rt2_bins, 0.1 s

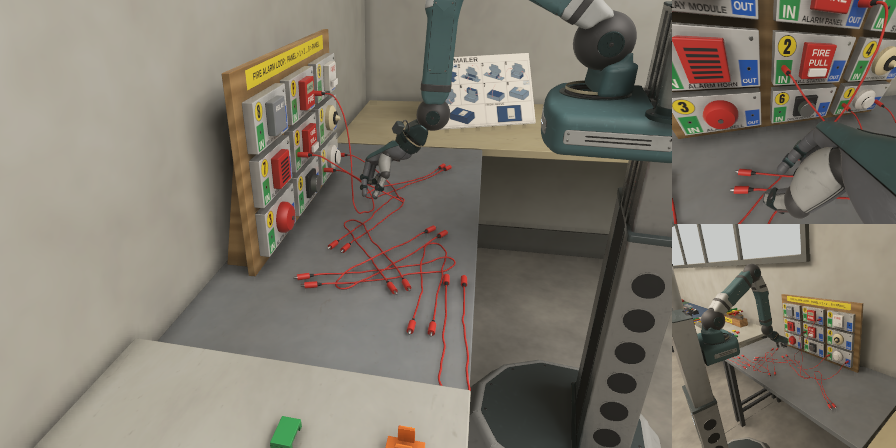R 523 120 937, 14 52 -84, 85 -51 -17, 12, tips 15 28 125, 15 66 125, 7 43 74. Base. Camera 155 1236 1442, 34 -83 -45, -93 -36 -4

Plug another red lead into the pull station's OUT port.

0 135 134 113 115 126 149 225 128 128 128 128 128 128 128 128 128 128 128 128
